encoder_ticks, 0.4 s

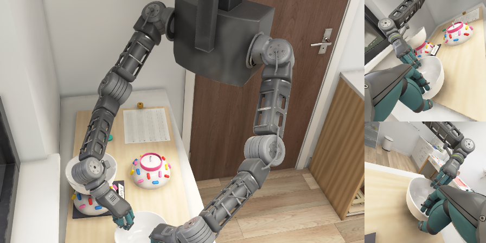R joints 53 4 -53 41 82 -65 -74, 612 15 87, 1 8 -100, 0 100 8, 22, tips 15 29 124, 23 65 125, 6 66 125, -10 40 66. L joints 48 20 -35 46 79 -81 -88, 615 189 92, 0 -7 -100, 2 100 -7, 22, tips 15 -28 125, 23 -66 126, 6 -66 125, -10 -40 66. Torso joints 457. Base. Camera 1212 577 1183, -67 -39 -63, -54 84 4
2655,2093,1450,2510,2982,1314,1202,22,15,29,124,23,65,125,6,66,125,-10,40,66,2590,2272,1650,2570,2946,1128,1047,22,15,-28,125,23,-66,126,6,-66,125,-10,-40,66,457,0,0,2048

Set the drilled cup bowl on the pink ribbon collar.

2657,2090,1451,2501,2982,1315,1197,21,15,29,124,23,65,125,6,65,125,-10,40,67,2591,2270,1650,2566,2946,1130,1045,22,15,-29,125,23,-66,126,6,-66,125,-10,-40,66,457,0,0,2048
